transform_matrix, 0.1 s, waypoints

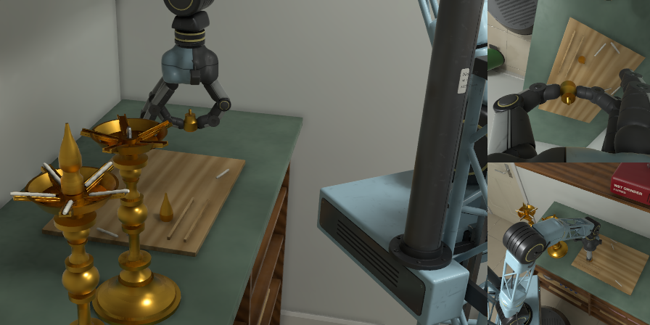R 518 339 228, 1 0 -100, 30 95 0, 23, tips 0 -25 157, 30 99 175, 0 21 159, -30 100 175. Base. Camera -689 796 756, 81 -39 -43, -42 -91 3
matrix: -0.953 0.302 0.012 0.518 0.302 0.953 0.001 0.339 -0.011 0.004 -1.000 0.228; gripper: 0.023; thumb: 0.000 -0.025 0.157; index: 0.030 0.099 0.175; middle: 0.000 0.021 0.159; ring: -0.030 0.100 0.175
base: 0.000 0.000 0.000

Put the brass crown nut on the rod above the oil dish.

matrix: -0.969 0.249 0.001 0.506 0.249 0.969 0.005 0.352 0.000 0.005 -1.000 0.255; gripper: 0.008; thumb: 0.000 -0.012 0.151; middle: 0.000 -0.001 0.148; ring: -0.030 0.101 0.174
